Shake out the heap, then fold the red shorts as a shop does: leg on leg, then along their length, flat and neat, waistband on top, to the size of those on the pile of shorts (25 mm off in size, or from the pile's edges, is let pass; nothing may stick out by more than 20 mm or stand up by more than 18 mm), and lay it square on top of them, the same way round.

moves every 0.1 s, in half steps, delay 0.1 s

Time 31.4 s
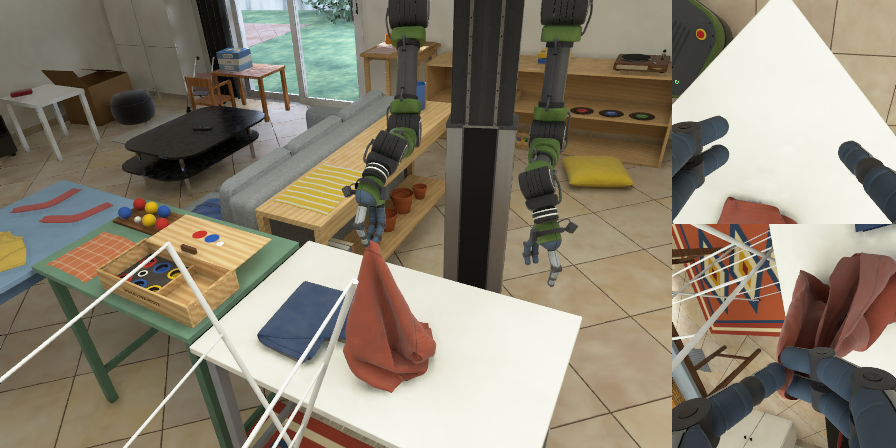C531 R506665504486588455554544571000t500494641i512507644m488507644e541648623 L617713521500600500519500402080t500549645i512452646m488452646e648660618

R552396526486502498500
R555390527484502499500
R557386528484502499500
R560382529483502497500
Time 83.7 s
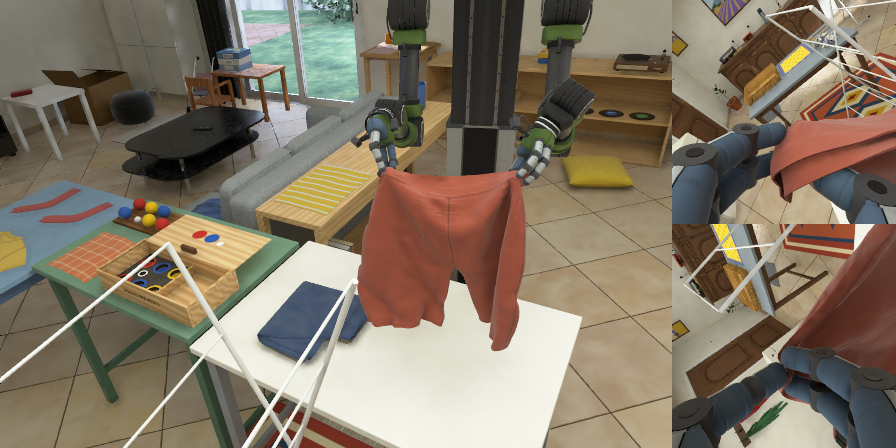C531 R517632525497550413544579544000t500494641i512507644m488506645e546660654 L590632499450531419451567555000t500505642i512493644m488494644e645655601

hold
hold
hold
hold
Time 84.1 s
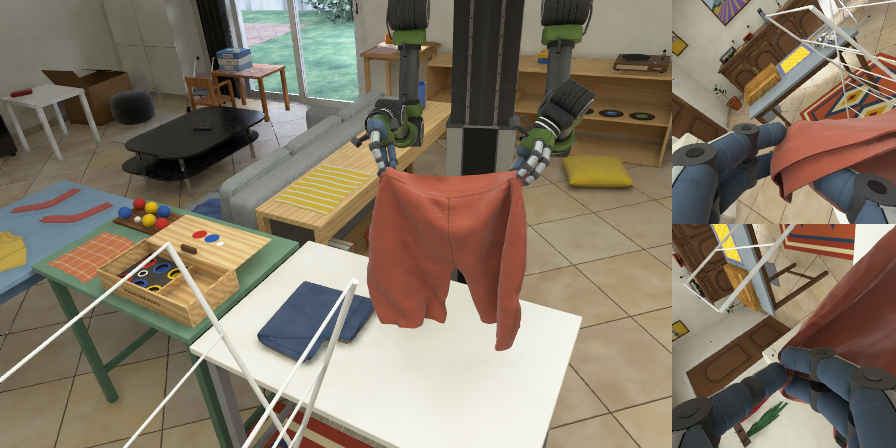C531 R517632525497550413544579544000t500494641i512507644m488506645e546660654 L590632499450531419451567555000t500505642i512493644m488494644e645655601

hold
hold
hold
hold
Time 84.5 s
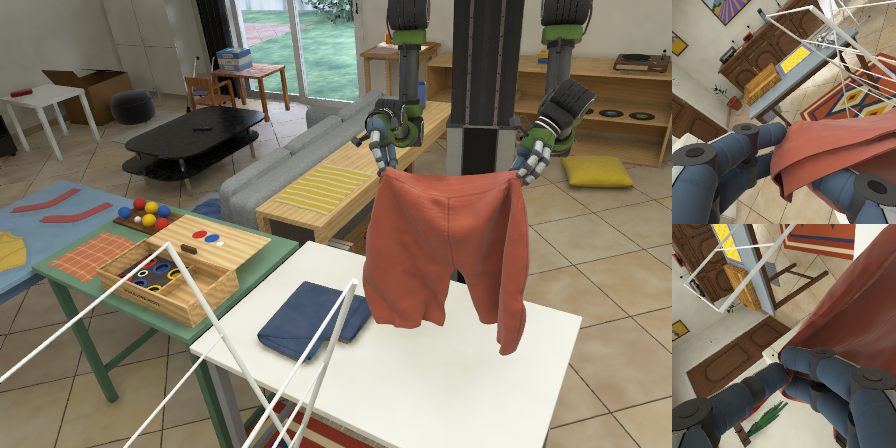C531 R517632525497550413544579544000t500494641i512507644m488506645e546660654 L590632499450531419451567555000t500505642i512493644m488494644e645655601

hold
hold
hold
R498496501497498499500 L503496501498502501500
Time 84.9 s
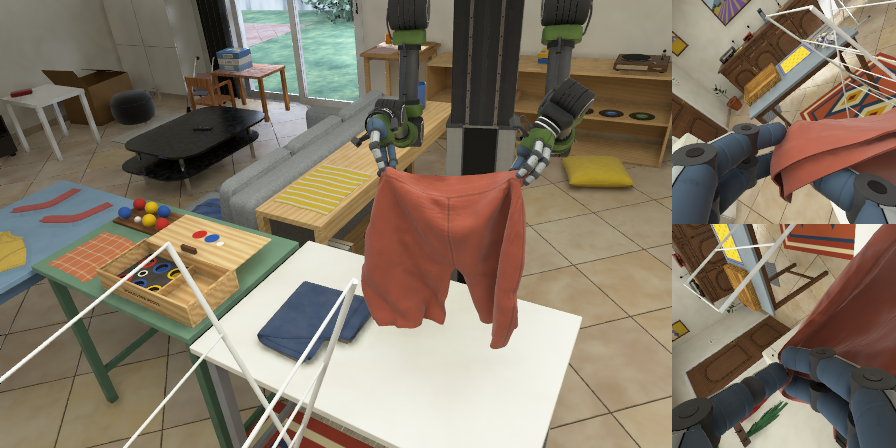C531 R517632525497550413544579544000t500494641i512507644m488506645e546660654 L590632499450531419451567555000t500505642i512493644m488494644e645655601

R496496500 L503494496496506502500
R491492495497494499500 L505492491495512503500
R489490494496494497500 L505490487493516503500
R487488491496492497500 L506490484493520503500
